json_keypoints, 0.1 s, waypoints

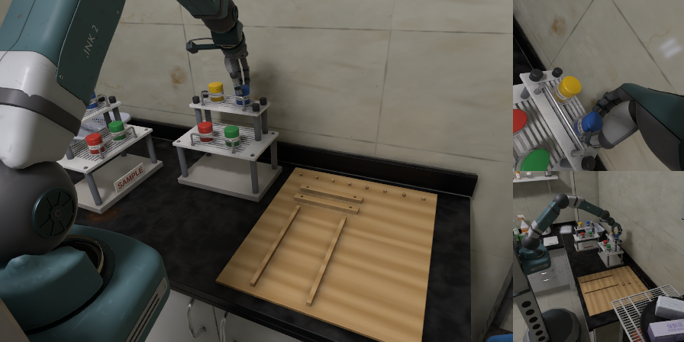R 753 -19 275, 4 -10 -99, 100 9 3, 40, tips 15 17 125, 24 73 126, 6 73 125. Base. Camera -147 -313 601, 81 24 -53, 25 -97 -6
{"arm": {"points": [748.2, -6.8, 394.6, 723.1, -21.8, 274.3, 783.2, -16.2, 276.3], "thumb": [15.4, 17.4, 124.7], "index": [24.2, 73.2, 125.6], "middle": [5.7, 72.6, 125.4]}, "base": [0.0, 0.0, 0.000]}

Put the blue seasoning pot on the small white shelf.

{"arm": {"points": [747.4, -6.0, 410.4, 705.0, -22.8, 289.7, 799.6, -14.3, 292.7], "thumb": [15.4, 0.4, 124.7], "index": [24.2, 92.2, 125.6], "middle": [5.7, 92.6, 125.4]}, "base": [-0.2, 0.0, -0.001]}
